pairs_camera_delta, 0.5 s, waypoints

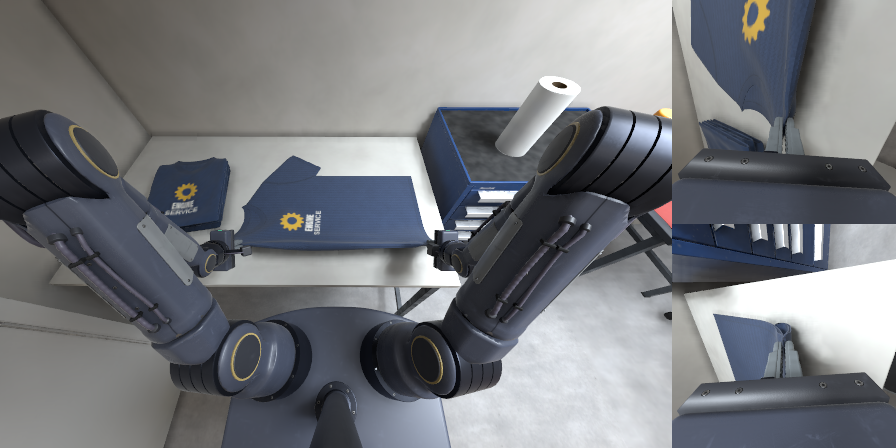R 310 66 731, -1 -8 100, 0 100 8, 4. L -319 65 729, 1 -8 100, -1 100 8, 4. Base. Head 0 57. Camera 1536, 0 -54 -84

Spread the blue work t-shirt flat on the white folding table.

R: position x=+0 y=+49 z=+0 rotation rx=+2.1 ry=+0.1 rz=+0.1 grip=-3 | L: position x=+0 y=+49 z=+0 rotation rx=+1.7 ry=-0.1 rz=-0.1 grip=-4 | base forward=+0 left=+0 turn_left=+0.0
